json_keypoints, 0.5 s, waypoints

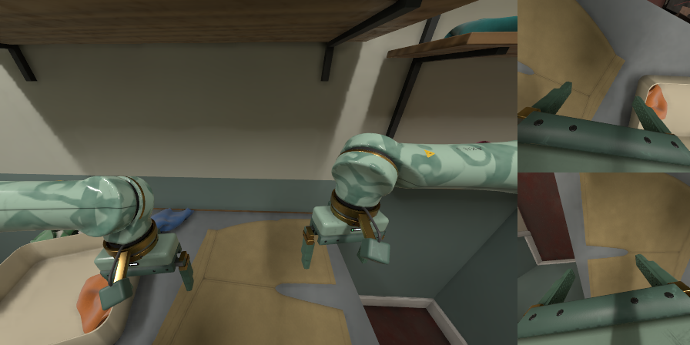R 368 -185 250, 0 0 -100, 0 100 0, 110. L 373 171 206, 0 -1 -100, 0 100 -1, 110. Base. Head -6 29. Camera 162 -10 570, 87 -9 -48, -10 -100 0
{"right": {"points": [368.0, -185.1, 370.4, 367.8, -249.9, 250.3, 367.8, -119.9, 250.5]}, "left": {"points": [373.6, 171.7, 325.9, 373.2, 236.0, 205.5, 373.4, 106.0, 206.3]}, "base": [0.0, 0.0, 0.000], "head": [-0.099, 0.501]}

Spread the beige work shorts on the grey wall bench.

{"right": {"points": [367.4, -183.8, 371.2, 367.3, -248.9, 251.2, 367.4, -118.9, 251.2]}, "left": {"points": [372.8, 171.7, 325.9, 372.7, 236.7, 205.9, 372.8, 106.7, 206.0]}, "base": [8.8, -13.0, -0.007]}
